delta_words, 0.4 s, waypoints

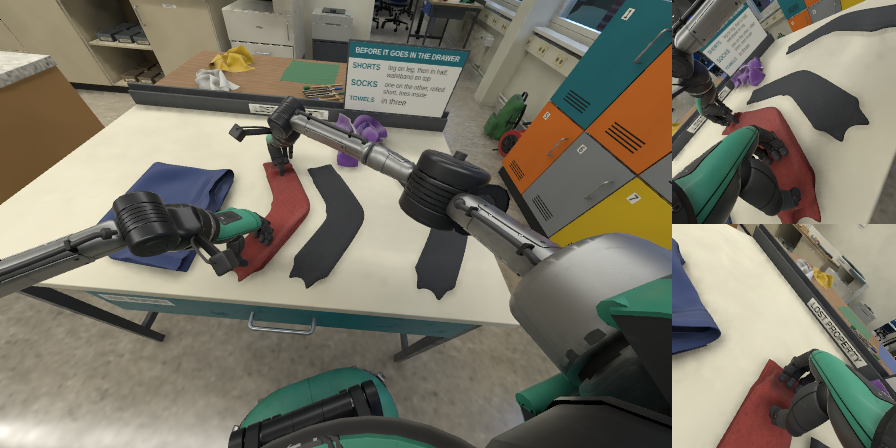R -142 427 539, 0 100 -1, -41 1 91, 35, tips 15 23 124, 21 74 125, 4 72 125, -13 69 122, -27 71 109. L -150 425 251, 1 100 0, -52 0 -85, 48, tips 15 -15 124, 21 -79 125, 4 -78 125, -13 -79 121, -28 -81 109. Base. Head -17 41. Camera 1225, 5 79 62, 100 -6 0

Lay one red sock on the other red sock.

R left 1 away 2 close 1t500500500i500500500m500501500r500501500l500500500 L left 2 near 3 open 2t501502500i500500500m500500500r500500500l500500500 B500500500
